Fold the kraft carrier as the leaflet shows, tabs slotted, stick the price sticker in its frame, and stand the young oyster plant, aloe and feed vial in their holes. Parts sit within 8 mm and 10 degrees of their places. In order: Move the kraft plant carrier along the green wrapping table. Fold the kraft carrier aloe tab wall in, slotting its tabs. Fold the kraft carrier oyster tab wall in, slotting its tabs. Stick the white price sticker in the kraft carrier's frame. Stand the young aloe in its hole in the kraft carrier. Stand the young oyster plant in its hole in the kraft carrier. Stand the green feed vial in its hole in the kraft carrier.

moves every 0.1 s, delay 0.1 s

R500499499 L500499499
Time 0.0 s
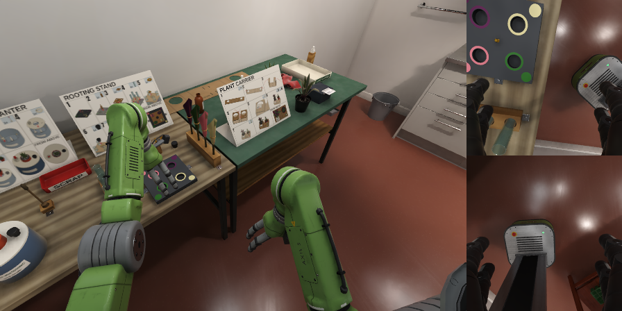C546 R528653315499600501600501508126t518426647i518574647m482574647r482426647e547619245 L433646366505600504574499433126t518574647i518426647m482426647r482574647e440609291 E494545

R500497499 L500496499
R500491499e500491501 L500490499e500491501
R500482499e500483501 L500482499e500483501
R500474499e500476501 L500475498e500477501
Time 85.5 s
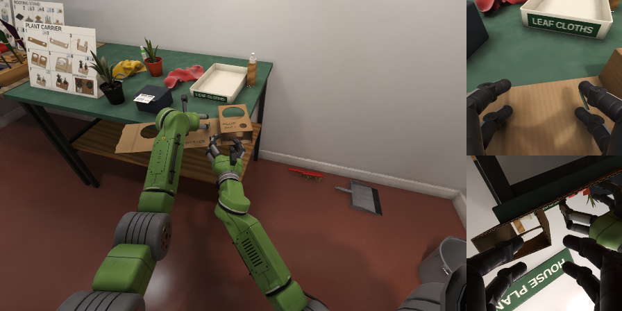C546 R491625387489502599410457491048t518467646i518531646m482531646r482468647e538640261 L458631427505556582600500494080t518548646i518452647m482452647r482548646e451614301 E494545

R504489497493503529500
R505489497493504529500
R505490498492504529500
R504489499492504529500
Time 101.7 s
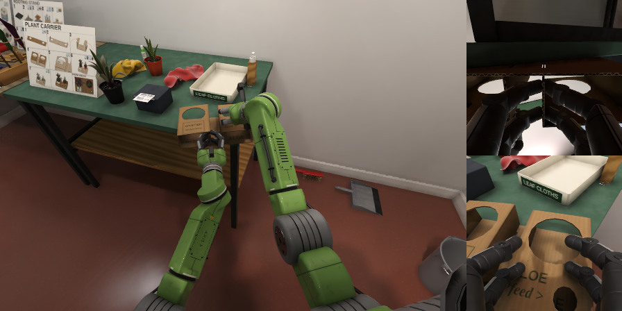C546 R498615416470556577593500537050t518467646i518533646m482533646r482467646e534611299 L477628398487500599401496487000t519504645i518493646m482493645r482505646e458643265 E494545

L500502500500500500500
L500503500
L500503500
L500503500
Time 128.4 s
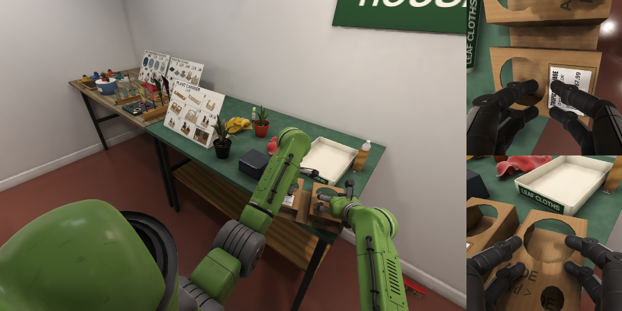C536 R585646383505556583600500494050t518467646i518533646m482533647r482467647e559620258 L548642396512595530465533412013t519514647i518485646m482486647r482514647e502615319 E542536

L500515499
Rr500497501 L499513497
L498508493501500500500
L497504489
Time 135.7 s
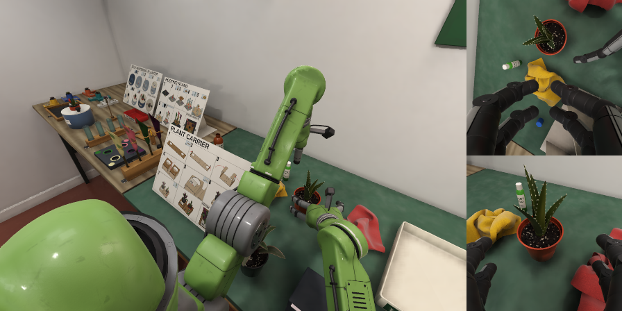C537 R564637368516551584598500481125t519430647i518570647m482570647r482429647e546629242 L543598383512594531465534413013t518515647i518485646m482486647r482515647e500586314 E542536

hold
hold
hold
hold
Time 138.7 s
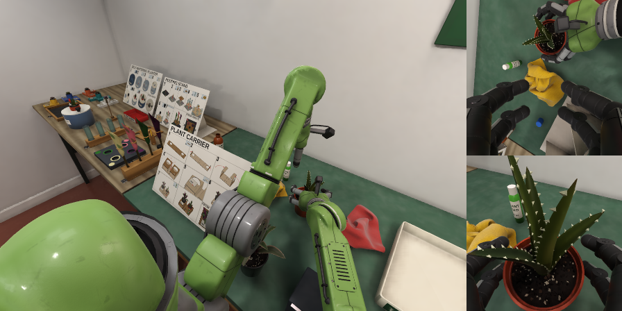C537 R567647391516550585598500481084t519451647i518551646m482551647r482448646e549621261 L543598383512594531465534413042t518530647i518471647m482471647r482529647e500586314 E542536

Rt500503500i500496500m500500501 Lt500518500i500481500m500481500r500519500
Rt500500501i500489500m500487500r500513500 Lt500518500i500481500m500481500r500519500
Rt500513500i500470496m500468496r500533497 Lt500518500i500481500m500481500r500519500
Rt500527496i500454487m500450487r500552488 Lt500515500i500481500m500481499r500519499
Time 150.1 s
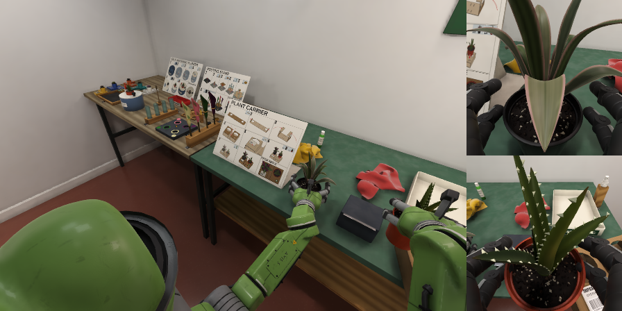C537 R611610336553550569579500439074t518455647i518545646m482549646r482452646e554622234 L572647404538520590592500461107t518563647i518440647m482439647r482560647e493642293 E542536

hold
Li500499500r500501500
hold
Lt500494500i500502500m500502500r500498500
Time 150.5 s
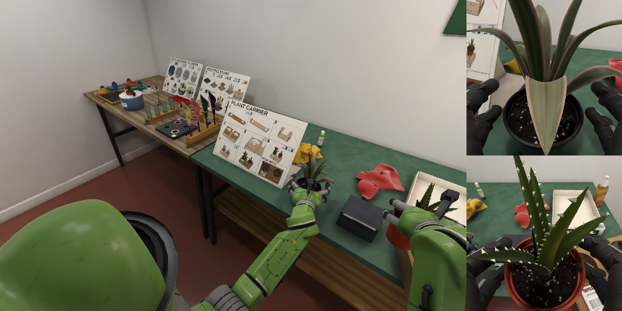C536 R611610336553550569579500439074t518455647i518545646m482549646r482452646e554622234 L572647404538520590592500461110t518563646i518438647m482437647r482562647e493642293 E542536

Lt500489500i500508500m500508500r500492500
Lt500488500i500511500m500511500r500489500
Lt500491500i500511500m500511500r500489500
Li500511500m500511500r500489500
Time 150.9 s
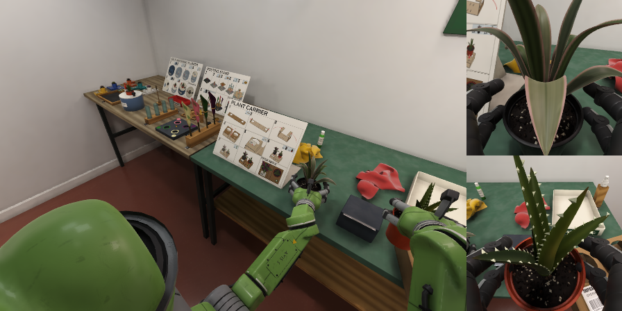C536 R611610336553550569579500439074t518455647i518545646m482549646r482452646e554622234 L572647404538520590592500461090t518552646i518446647m482446647r482554647e493642293 E542536

Lt500497500i500504500m500504500r500496500
Lt500496500i500504500m500499500r500501500
Lt500503501i500506500m500507500r500493500
Lt500491500i500523497m500526498r500474498
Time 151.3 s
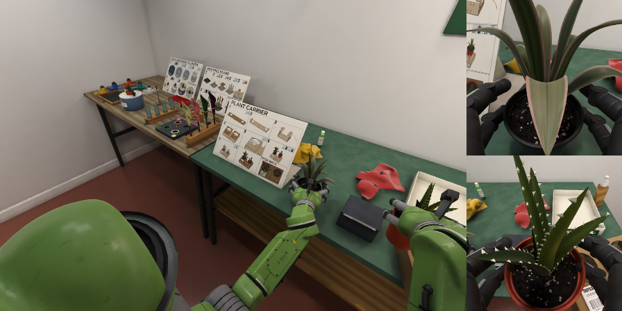C536 R611610336553550569579500439074t518455647i518545646m482549646r482452646e554622234 L572647404538520590592500461078t518547646i518453647m482448647r482551647e493642293 E542536

Lt500477498i500541490m500545491r500455491
Lt500467494i500546484m500555484r500445484
Lt500507500i500481502m500504500r500497500
Li500464506m500504500r500496500
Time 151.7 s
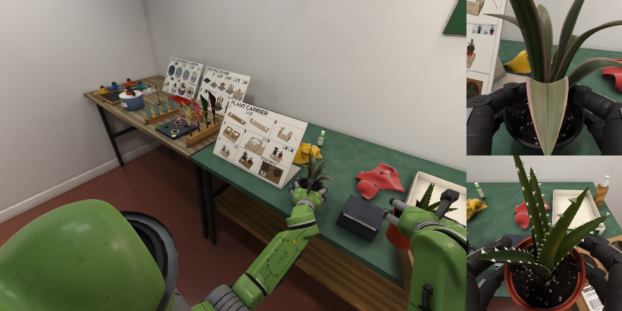C536 R611610336553550569579500439074t518455647i518545646m482549646r482452646e554622234 L572647404538520590592500461019t518524644i518488640m482452646r482549647e493642293 E542536

Lt500524502i500455505m500505500r500495500
Lt500508500i500482500m500507500r500493500
Lt500501500i500499499m500508500r500492500
Li500507500m500509500r500491500
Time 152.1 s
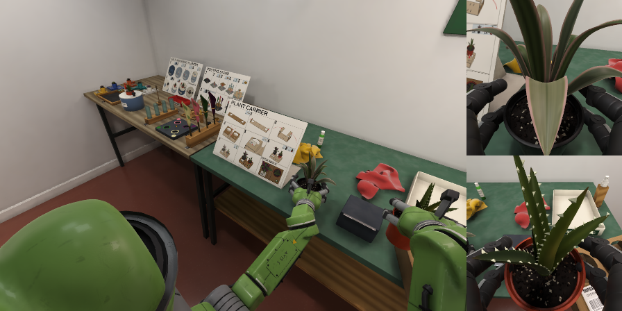C536 R611610336553550569579500439074t518455647i518545646m482549646r482452646e554622234 L572647404538520590592500461083t518547647i518448646m482450646r482550647e493642293 E542536

Lm500510500
Lm500511500r500490500
Lr500489499
Lm500512500r500488499
Lm500513500r500488499
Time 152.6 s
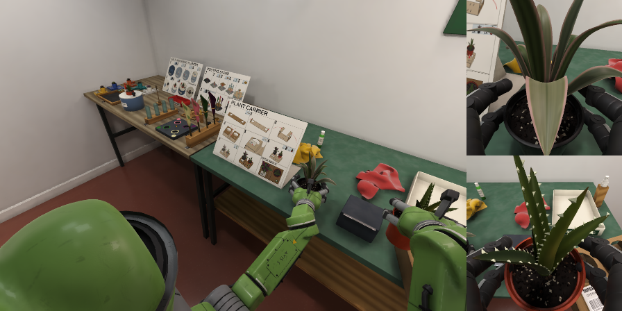C536 R611610336553550569579500439074t518455647i518545646m482549646r482452646e554622234 L572647404538520590592500461076t518546647i518454647m482450646r482550646e493642293 E542536

Lm500514500r500487500
Lm500515500r500486500
Lm500516500
Lr500485500
Lm500517499r500484500
Lm500518499r500483500
Lr500482500
Lm500519499
Lm500520499r500481500
Lm500521499r500480499
Lm500521498
Lm500522498r500479499
Lm500523498r500478499
Lm500523498
Lm500524498r500477498
Lm500525498r500476498
hold
Lm500526497r500475498
Lr500474497
Lm500527497
Lm500528497r500473497
Lr500472497
Lm500529497
Lr500471497
R501499498 L500497499m500530496
R510501496500498500500 L500490499m500531496r500470496
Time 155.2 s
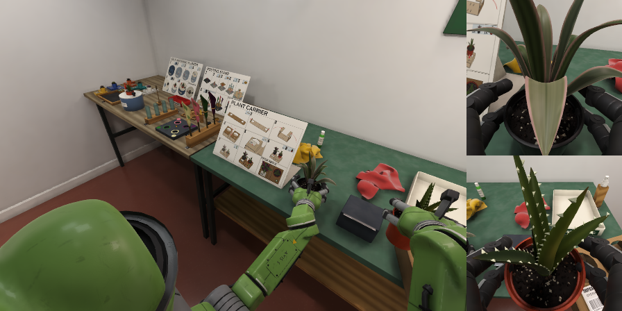C536 R611610336553550569579500439074t518455647i518545646m482549646r482452646e554622234 L572647404538520590592500461076t518546647i518454647m482451646r482549646e493642293 E542536

R521504493500496500500 L500480499500501500500r500469496
R534506490500494500500 L500468497m500532496
R542508488500493500500 L502462494500501500500m500533496r500468496
R546509487501492500500 L511463481500504500500m500533495
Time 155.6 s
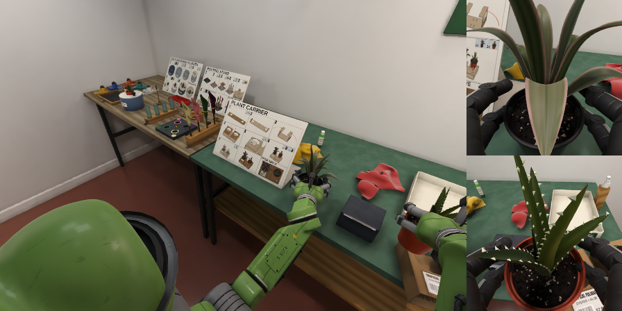C537 R621612334548550572583500444074t518455647i518545646m482549646r482452646e558623232 L572638403539521590592500460076t518546647i518454647m482451646r482549646e493641294 E542536

R546510488501492500500 L520469467500507500500m500534495r500467495
R546509487500492500500 L526476457500509500500
R546508487500492499500 L528479455500510500500m500535495r500466495
R546508487500492499500 L528481454500511500500r500465495
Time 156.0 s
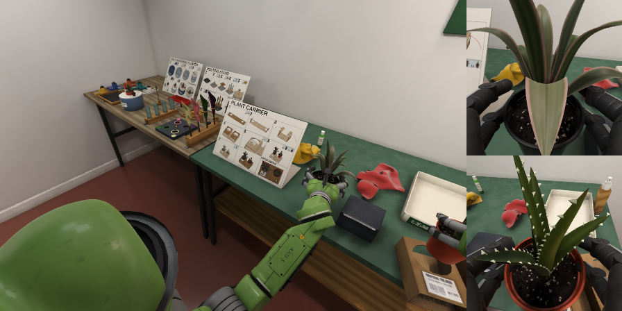C536 R640617329539550577589500454075t518455647i518545646m482549646r482452646e567622232 L580627390548521585587500451076t518546647i518454647m482451646r482549646e493639291 E542536

R546509488500492500500 L528481453500511500500m500536494r500465494
R546509488500492500500 L529482453500511500500r500464494
R546509488501493500500 L530482454500511500500m500537494
R545509488501493499500 L531484456500511500500r500463494
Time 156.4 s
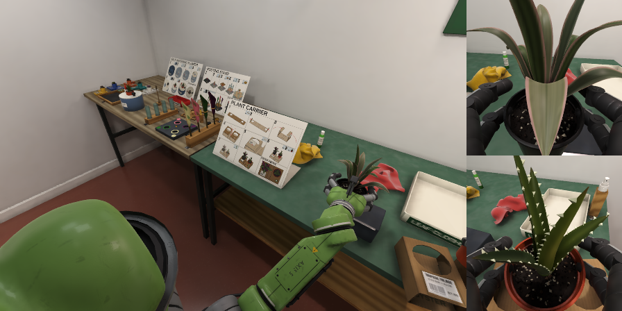C536 R659621325530550581594500465075t518455647i518545646m482549646r482452646e580619232 L593620371560521577579500439076t518546647i518454647m482451646r482549646e494638286 E542536

R543508489500493499500 L532488457500511499500m500538493
R537507491500494500500 L534492460500511499500m500539493r500462493
R527504493500495500500 L535497463500511500500
R513502496 L537501468500511500500m500540493r500461493
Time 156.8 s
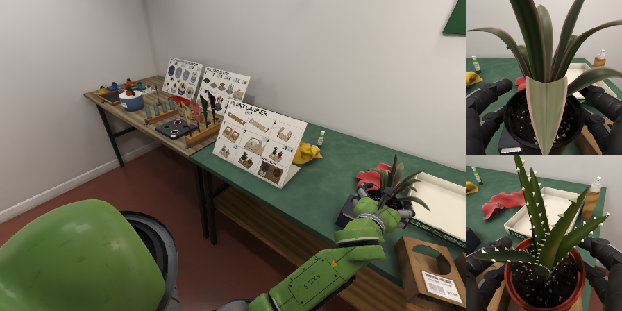C536 R676625321522549584597501474074t518455647i518545646m482549646r482452646e594612233 L607616354571521568569500428076t518546647i518454647m482451646r482549646e497636284 E542536

L537505471500510500500m500540492
L537508475500510499500m500541492r500460492
R497497500 L537510477500510499500r500459492
L538512479500509500500
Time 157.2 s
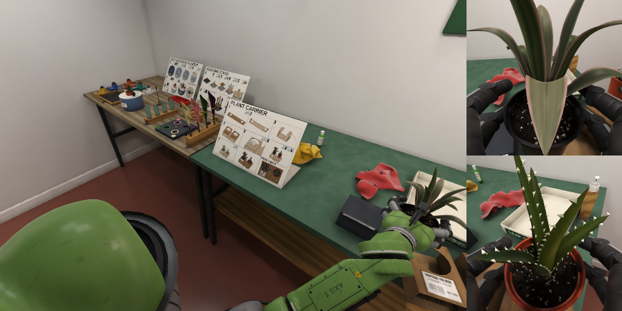C536 R678625321521549584597500476074t518455647i518545646m482549646r482452646e597610233 L623619342579521557558500419076t518546647i518454647m482451646r482549646e504634283 E542536

L538512480500509500500m500542492
L533511482500508500500r500458492
L525509486500507500500
L513504492
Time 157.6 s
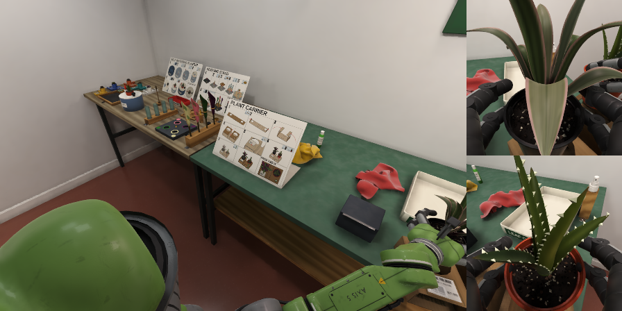C536 R678625321521550584597500476074t518455647i518545646m482549646r482452646e597610233 L638624334585521548549500413076t518546647i518454647m482452646r482549646e512631283 E542536

L503500497
hold
hold
hold
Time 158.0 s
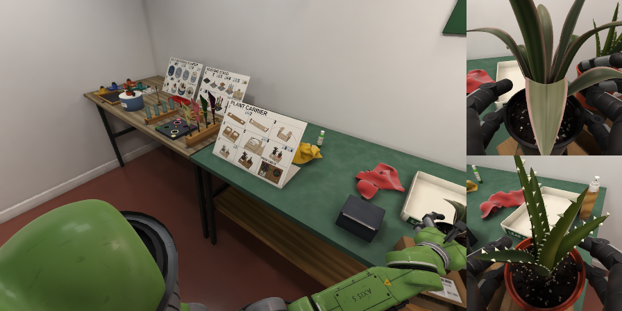C536 R678625321521550584597500476074t518455647i518545646m482549646r482452646e597610233 L641625333586521546547500412076t518546647i518454647m482452646r482549646e515630284 E542536

L498499500 E499501
E486502
E459504
L498498500500500499500 E425507
E392510
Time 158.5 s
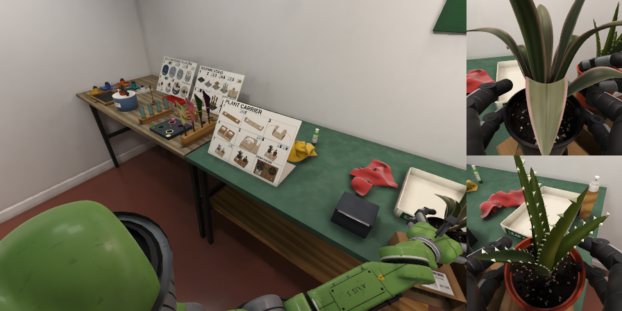C537 R673625329517550585598500480074t518455647i518545646m482549646r482452646e597610238 L636625340584521550551500414076t518546647i518454647m482452646r482549646e512630284 E539536

L498498499 E367513
E354514
E355514
E370513
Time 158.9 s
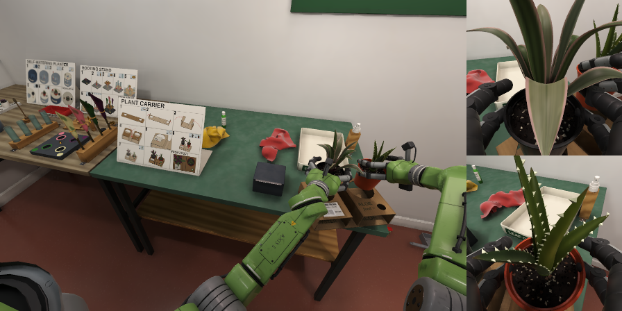C540 R605624400475550583596500529074t518455647i518545646m482549646r482452646e581609284 L568624392551521584586500448076t518546647i518454647m482452646r482549646e484630284 E511539

E398510
E434507
hold
hold
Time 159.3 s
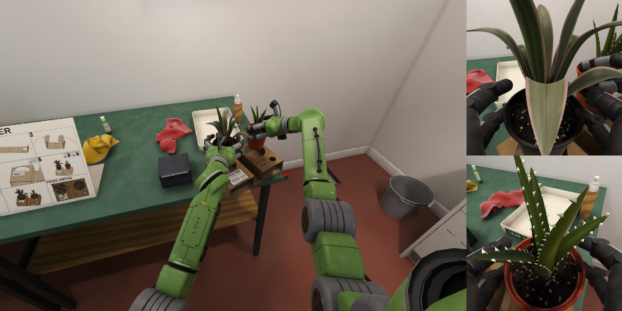C542 R515623431439550562572500570074t518455647i518545646m482549646r482452646e547608316 L485623406507521598600500493076t518546647i518454647m482452646r482549646e460629272 E484541

hold
hold
hold
hold
L499505496
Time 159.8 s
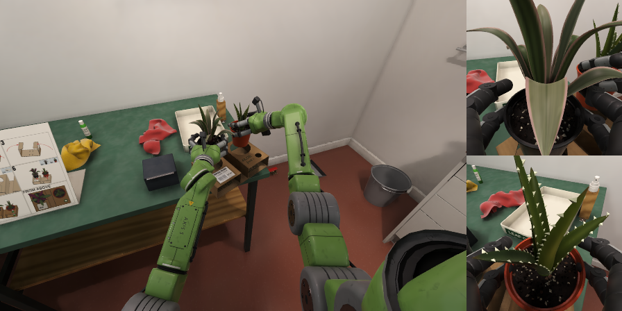C543 R505623432437550559568500573074t518455647i518545646m482549646r482452646e543608318 L477623405502521598600500498076t518546647i518454647m482452646r482549646e458628270 E481542

L498513493
L498520494
R500499498 L499521496
R500505495 L499524498
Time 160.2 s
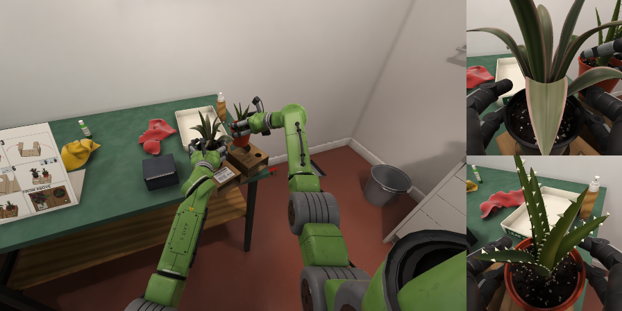C543 R505623432437550559568500573074t518455647i518545646m482549646r482452646e543608318 L476629404502521598600500498076t518546647i518454647m482452646r482549646e458630268 E481542

R500512493 L500525498
R500518493 L499524498
R499520496 L500521498
R499524497 L499517498
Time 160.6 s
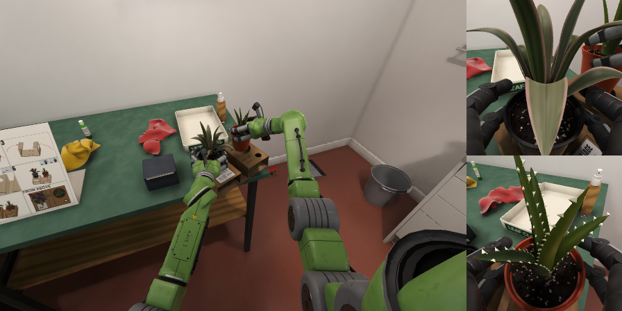C543 R505629430437550559568500573075t518455647i518545646m482549646r482452646e543611317 L476639404502521598600500498076t518546647i518454647m482452646r482549646e457633267 E481542

R499525498 L500513498
R500524498 L499506498
R500520498
R500516498
